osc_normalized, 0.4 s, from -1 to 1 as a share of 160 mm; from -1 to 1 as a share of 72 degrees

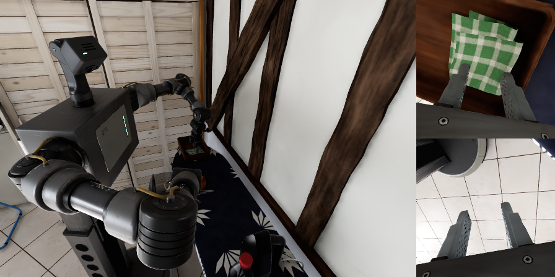R 364 -199 1060, -21 -4 -98, 93 -33 -19, 40. L 363 498 984, -11 25 -96, 38 -88 -27, 41. Base. Camera 504 -624 1760, -5 85 -53, 100 6 1

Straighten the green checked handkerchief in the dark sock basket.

[0.000, 0.000, 0.000, 0.000, 0.000, 0.000, 0.27, -0.006, 0.016, 0.293, -0.162, -0.071, 0.003, 0.04, 0.000, 0.000, 0.000]
